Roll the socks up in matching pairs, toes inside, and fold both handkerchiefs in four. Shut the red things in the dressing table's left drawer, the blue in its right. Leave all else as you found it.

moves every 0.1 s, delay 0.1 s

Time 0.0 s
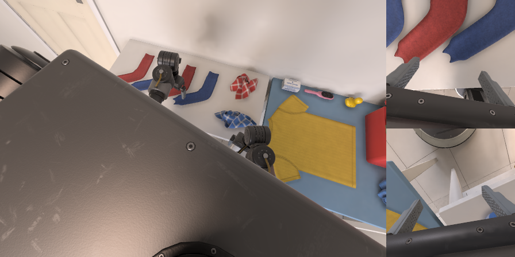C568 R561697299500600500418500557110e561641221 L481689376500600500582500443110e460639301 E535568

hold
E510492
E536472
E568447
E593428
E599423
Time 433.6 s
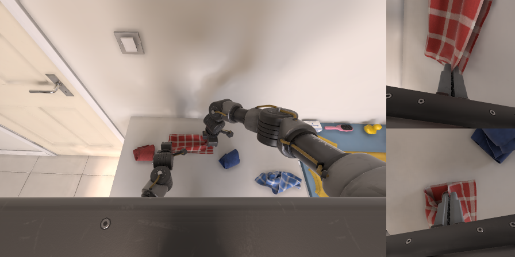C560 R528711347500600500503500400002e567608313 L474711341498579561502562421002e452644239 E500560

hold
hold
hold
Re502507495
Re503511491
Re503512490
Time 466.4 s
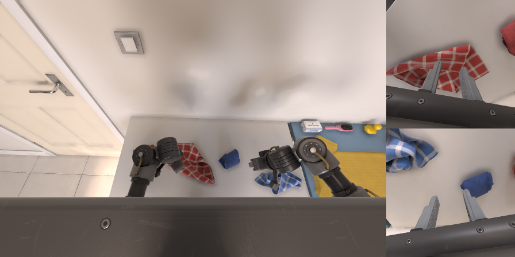C560 R575686311493597525402498480044e622628251 L484691313501599511441492580037e454643244 E500560

L481500508497494499500
L479500509496493499500e506499501
L483500507496494500500e502499502
L490499504
L496499502
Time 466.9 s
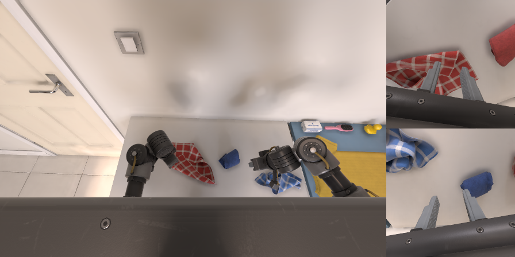C560 R576686311493597525402498480044e622628251 L476691317501600505433497575037e456643245 E500560

hold
hold
R494500501500498500500e503497509 L496500501500496500500
R487500504499495499500e503495520 L492499502500492500500
R479500507499491498500e500492533 L488498502499488500500
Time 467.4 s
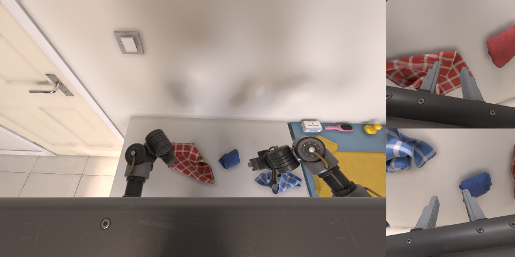C560 R572686313493597524403499475044e622627255 L474690318501600505428497569037e456643245 E500560

R473501508499489497500e496490542 L486498503499485500500
R471501508498489497500e493491544 L485498503499484499500
R471501509498488497497e488490544 L485497503499484499500
R472502508498488497497e485491540 L486498503499484500500
R472503508498488497500e482493537 L486498504499484501500
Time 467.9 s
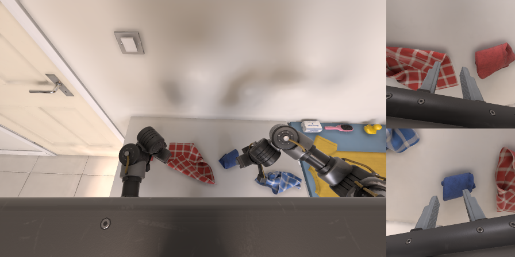C560 R558687316494598520410503456043e618622277 L467689319501600503412499548037e456643245 E500560

R471503508498489498500e479493534 L486498504499484500500
R471503508498488498500e478491535 L486498503499483500500
R471503508498488497500e477489535 L487498503499483500500e494501501
R472503508499488497500e475487534 L488499504499484500500
R472503508499488497500e474485532 L488499504499484500500
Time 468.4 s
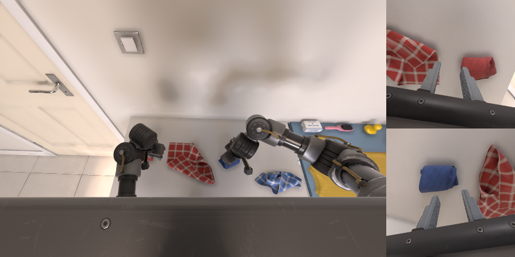C560 R543689321495599516422506438041e606617295 L460688321500600501402500519037e454643246 E500560

R472504507498489497500e473485531 L489500503499484500500
R472505507498488498500e471484530 L490500503500484500500
R473505507497488498497e471483528 L490500503500484500500
R473505507497487498500e469482525 L490499503500484500500
R472506507497487498497e467486519 L491500503500483500500
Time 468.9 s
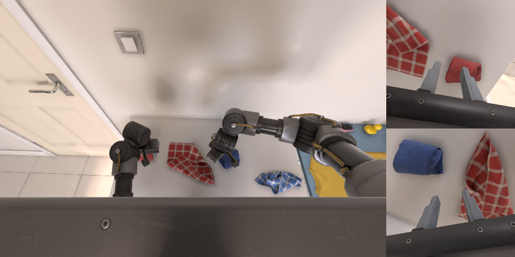C560 R527692325496599511440506420038e590608310 L454688323500600500401500486037e452643248 E500560

R472508507497487498500e467493512 L491500503500483500500
R473509507497487498500e467498508 L491500504500484500500
R474510506497487499500e467499505 L492500504500484500500
R473511506497488499500 L493500503500484500500
R473512506497487498500 L493499503500484500500
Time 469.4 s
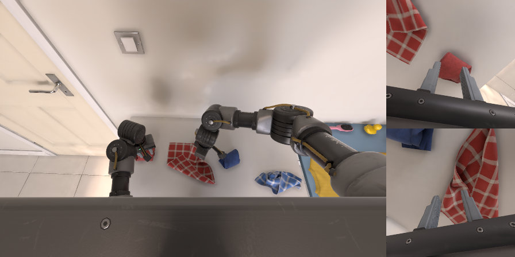C560 R513698329498600504461503408038e572606315 L449689325500600500410500457037e449643249 E500560

R474512506497487498500 L493500503500484500500
R479509505497490499500 L494500503500487501500
R485506503498493499500 L496500502500491501500
R492503502 L499500501500495500500
R498501500
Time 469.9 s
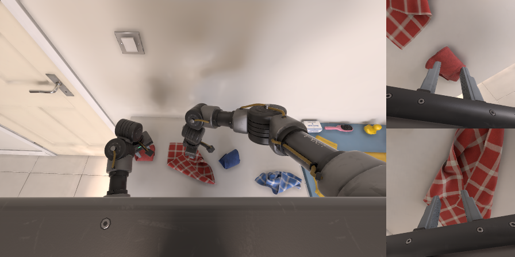C560 R505702331500600500474500403038e557605314 L447689326500600500419500441037e448644250 E500560

hold
hold
R500507500
R500514500
R500517499
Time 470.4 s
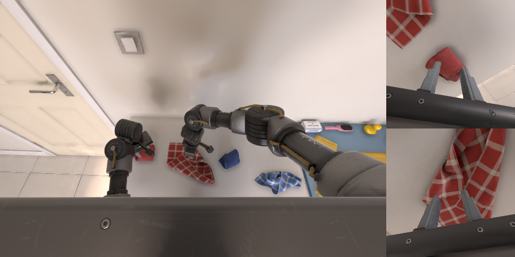C560 R505705331500600500474500404038e556607313 L447689326500600500419500441037e448644250 E500560

R500516500
R501516500
R501515500
R500509500
hold
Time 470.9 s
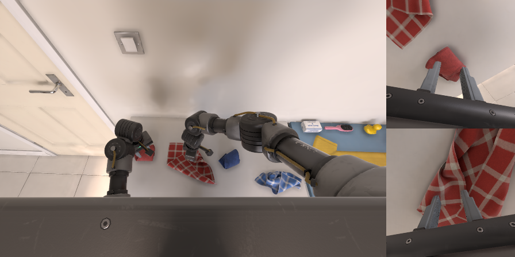C560 R505712331500600500474500403038e552610310 L447689326500600500419500441037e447644250 E500560

hold
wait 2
R500502500
R500503500
R500504499
R500504500
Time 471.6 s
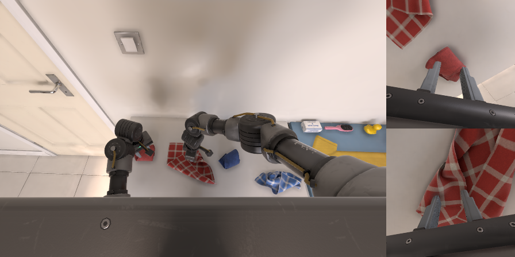C560 R505714331500600500474500404038e552610310 L447689326500600500419500441037e448644250 E500560

R500503500
R500503500
R500504500
R500504500
R500503500
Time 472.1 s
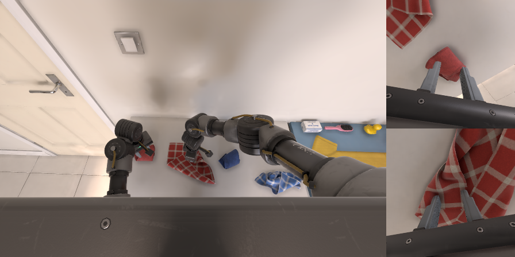C560 R505716331500600500474500404038e550611309 L447689326500600500419500441037e447644250 E500560

R500500500500500500497
R500500500500500500509
R500500500500500500490
R500500500
R500500500500500500510
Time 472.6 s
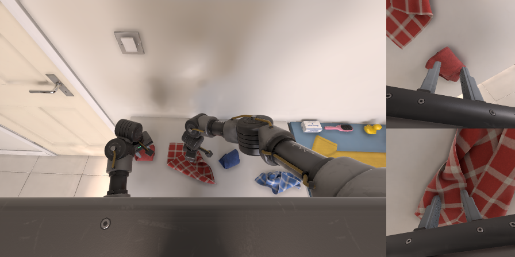C560 R505715331500600500474500404030e550611309 L447689326500600500419500441037e447644250 E500560

R500500500500500500508
hold
hold
hold
hold
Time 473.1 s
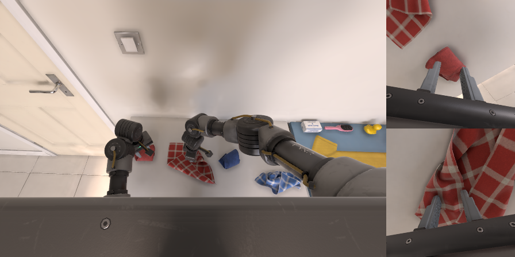C560 R505716331500600500474500404038e550611309 L447689326500600500419500441037e447644250 E500560

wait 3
R500501500
hold
R500501499500500500494
hold
R500501500
hold
R500501500500500500494
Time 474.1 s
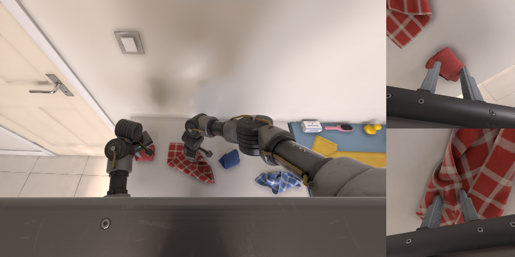C560 R505716331500600500474500404032e550611309 L447689326500600500419500441037e447644250 E500560

hold
R500501500500500500494
hold
R501501500500500500497
hold
